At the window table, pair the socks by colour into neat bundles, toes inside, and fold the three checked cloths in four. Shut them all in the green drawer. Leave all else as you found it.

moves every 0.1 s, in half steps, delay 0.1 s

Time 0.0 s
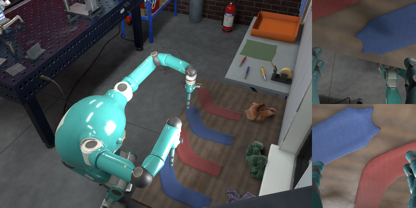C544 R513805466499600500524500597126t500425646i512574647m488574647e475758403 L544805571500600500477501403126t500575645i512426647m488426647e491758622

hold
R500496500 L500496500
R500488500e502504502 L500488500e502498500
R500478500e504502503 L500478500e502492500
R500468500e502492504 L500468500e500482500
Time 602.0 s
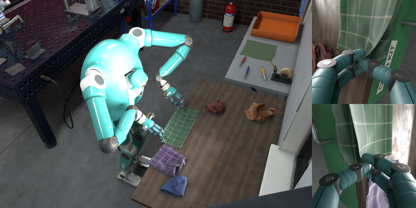C544 R494817506569568475559427466000t500502641i512505646m488500644e432762451 L530817571563567461434573519000t500500641i512495646m488499644e542735631

R486510507496500493500 L491510504497500495500
R487508504 L494508505497500495500
R491506504498500496500 L495506503
Ri500482491 L496502502
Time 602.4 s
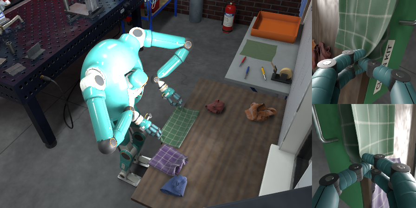C544 R491820507571565473556424467000t500502641i512505646m488500644e430766453 L528819572565564459437575518000t500500641i512495646m488499644e541740631

hold
hold
hold
hold
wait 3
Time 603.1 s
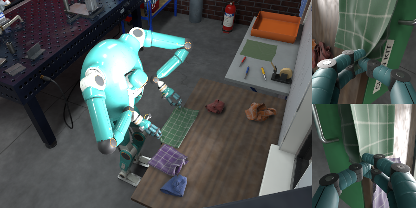C544 R491820507572564473556424467000t500502641i512505646m488500644e430766453 L527819572565564459437576517000t500500641i512495646m488499644e541741631

hold
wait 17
Rm500488493
hold
hold
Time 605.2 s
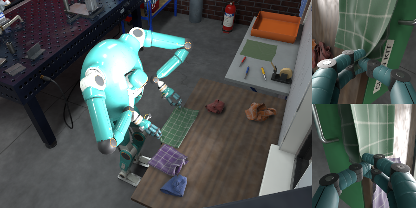C544 R491820507572564473556424467000t500502641i512505646m488500644e430766453 L527819572565564459437576517000t500500641i512495646m488499644e541741631

hold
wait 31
Rt500512492i500484491m500489494 L502498499t500487493i500516492m500511495
R502498499t500503498i500491495m500496498 Lt500496498i500508495m500503498
R501496497t500490503i500503499m500508501 L502496499t500508503i500498499m500494502
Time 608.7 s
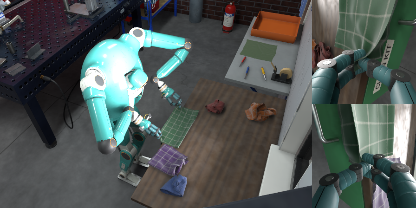C544 R491820507572564472556423467000t500502641i512505646m488500644e430766453 L527819572565564459437576517000t500500641i512495646m488499644e541740631

R501494497t500487504i500505500m500509502 L503494501t500512504i500495500m500491502
R502492499t500480505i500511500m500517503 L503492501t500518505i500490501m500486503
R504492498t500480507i500508501m500516504 L503494501i500493501m500490502
R503494496t500472507i500512500m500525504 L504494500t500510501i500492500m500491501
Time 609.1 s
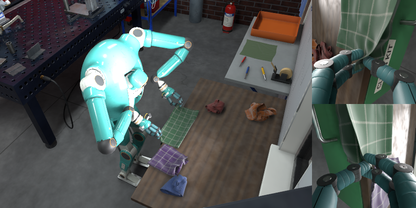C544 R491819507572564473555423467000t500501640i512509646m488500643e430766453 L528818572565564459437576517003t500510645i512490646m488490646e541739632

R501494497t500471509i500504501m500526506 L504494500t500503500i500496500m500497500
R502492499t500462508i500505500m500533505 L503494501t500503500i500495500m500495500
R502494499t500475505i500501500m500524504 L501494502t500502500i500496500
R495496498500500504500t500499499i500503500m500504500 L497496508501500497500t500503500i500496500m500496500
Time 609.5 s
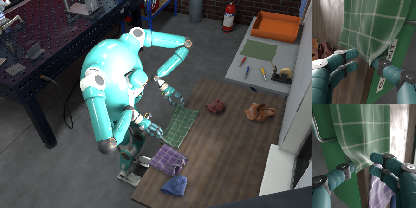C544 R492817507572564473555424467027t500475647i512518647m488521647e430765452 L528816572565564459437576517019t500519646i512483647m488483647e541738632

R488498499501498506500i500499500m500497499 L491500513500502496500i500497500
R485500501501498506500t500515496i500493498m500489498 L488502517499504494500t500502500m500498500
R485502501502498508500t500503499i500499500m500498500 L489502519499504494500t500503500i500498500m500498500
R485502501500498509500t500505498i500497499m500496499e504492494 L487502520499504494500e493520521
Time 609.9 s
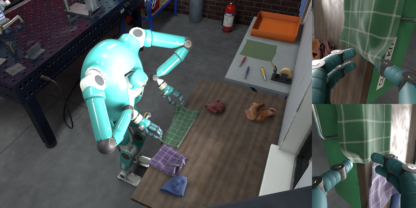C544 R490817506570566473558426468029t500475645i512518646m488525646e429764451 L527816574567562458440578518026t500522646i512479647m488479647e541740634

R485500501500498509500t500499501i500506501m500500501e506490495 L489502519499506494500t500503500i500497500m500497500e492522529
R490492503505498515500m500499500 L494510514499514494500e492516539
R498484505509498518500 L496514511499520494500e491508545
R501486506506500513500e488502499 L499510507500514496500e493502530
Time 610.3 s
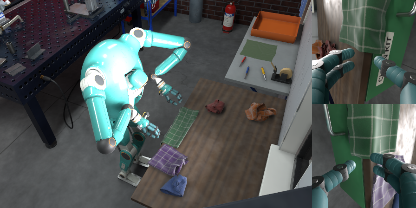C544 R487817507564573476565431467026t500477645i512519646m488522647e430761450 L525817578567559454444580522032t500525646i512476647m488476647e539743640

Re456536510
R497502499501500502500i500501500e443550516
Re442552522
Re442552528
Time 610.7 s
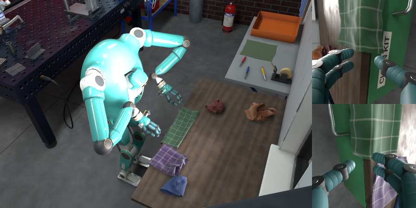C544 R487815508560577478569437465028t500477645i512521647m488522646e424766451 L524818579565557450447581525033t500525646i512476647m488476647e538744643

Re442550532
Re445552538
R500500500e446552544
Re446550549
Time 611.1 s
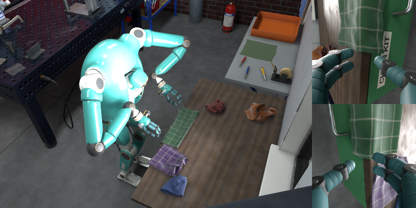C544 R487815507560577478569437466028t500477645i512522647m488522646e411777458 L524818579565557450447581525033t500525646i512476647m488476647e538744643

Re448548554
Re449546560
Re452544566
Re455542571
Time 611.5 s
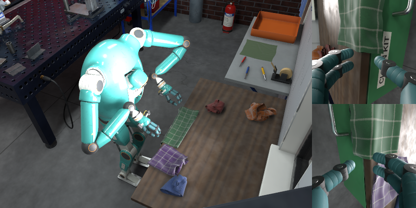C544 R487815508560577478569437466028t500477645i512522647m488522646e400787469 L524818579565557450447581525033t500525646i512476647m488476647e538744643

Re457540576
R500500500e462536583
Re467532587
Re471528592
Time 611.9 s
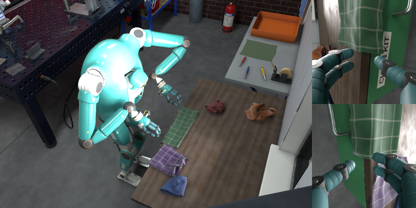C544 R487815508560577478569437466028t500477645i512522647m488522646e391796486 L524818579565557450447581525033t500525646i512476647m488476647e538743643

Re475524595
Re480518596
Re486512600
Re492508602
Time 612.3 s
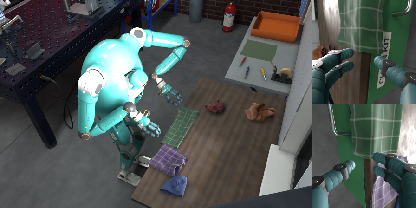C544 R487815508560577478569436466028t500477645i512522647m488522646e386801506 L524818579565557450447581525033t500525646i512476647m488476647e538744643

Re496502602
R500498500501500502500t500501500i500499500e512500592 L500502500499504498500t500502500i500498500m500498500
R502486504505500511500e544506554 L501508502500516496500e496498524
R504478507511500522500e579514515 L501518506501526493500t500503500i500497500m500497500e491496545
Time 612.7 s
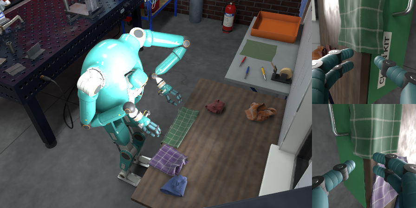C544 R487814507560577479569437465028t500477645i512522647m488522646e385802527 L524818579565557449448582525033t500526646i512475647m488475647e538743644

R507470510512500525500e599514494 L502518508500530491500e486490554
R504472509513498527500i500499500e597510480 L500520509501530493500t500503500i500497500m500497500e486492549
R504478507511498522500i500501500m500499500e579506479 L501516506500526496500e490492538
R503484505508500516500i500501500 L500512504500518496500e493494526
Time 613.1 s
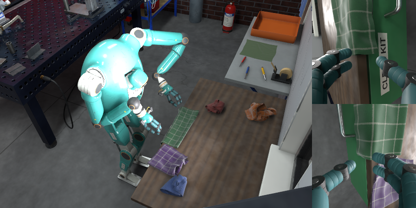C544 R487809509546588486579453462026t500478645i512521647m488522646e403804528 L524822580556554437459584536039t500529646i512472647m488472647e536742653

Ri500501500 L499506503499510498500
L500500500m500500499
R499500498i500499500 L500500500500500500500
hold
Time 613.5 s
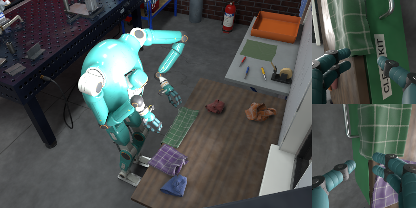C544 R487807510539591489582460460026t500478645i512522647m488521646e411805527 L524824581551553432464585539042t500530646i512471647m488471647e535741657

R504498500502500499500t500501500
R517494498505498497500t500504499i500497499m500497499e514500484
R531488496506498495500t500501500i500499500m500500501e531500481
R549480492509498491500m500499500e548496488
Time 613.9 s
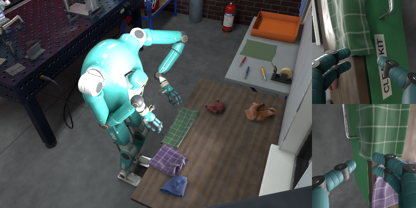C544 R489807510540591491582460460024t500479645i512520646m488521646e413805526 L524824580551553432464585539042t500530646i512471647m488471646e535742657

R560476495514496491500e558494483
R563476505513496494500e556490455 L502498499
R556484510511498499500e547488408
R554486514512498501500e549484409
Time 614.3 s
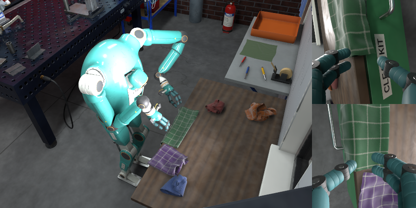C544 R501802510545589499581459458023t500479645i512520647m488520646e424803520 L524824580551553432464585539042t500530646i512471647m488471646e535741657

R558486519512498503500e559478447
R565484528512496505500e568474476
R567488536508496507500e569470486
R563494543507498510500e566470490
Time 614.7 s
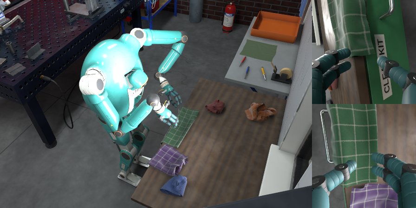C544 R514799515542590507583465456023t500479645i512520647m488520646e437799507 L524823580551553432464585539042t500530646i512471647m488471646e535741657

R561494544507500510500e566468499
R561494544507498510500e564466513
R563494543505498511500
R559500544503500512500
